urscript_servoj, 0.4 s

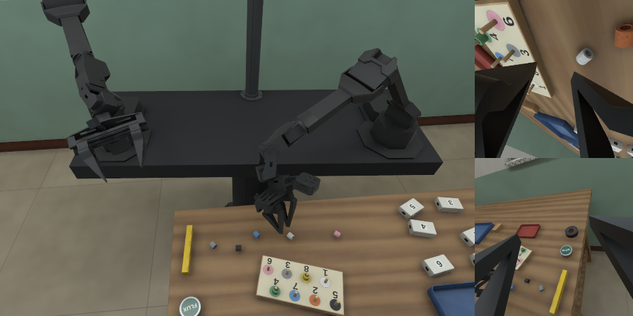R joints 26 -24 132 -45 -1 -132, 430 -285 1107, 85 43 -29, 44 -90 -6, 66. L joints 62 43 69 -39 70 131, 419 56 866, 54 24 -81, -73 61 -31, 34. Camera 790 -69 1525, -68 1 -73, 1 100 0
servoj([0.4553, -0.4159, 2.2982, -0.7806, -0.0214, -2.3002]) # right
rq_move(0) # right
servoj([1.0786, 0.7424, 1.2062, -0.6779, 1.2247, 2.2872]) # left
rq_move(124) # left

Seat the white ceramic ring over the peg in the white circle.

servoj([1.1379, 0.8826, 1.0937, -0.7551, 1.4507, 2.0660]) # left
rq_move(126) # left
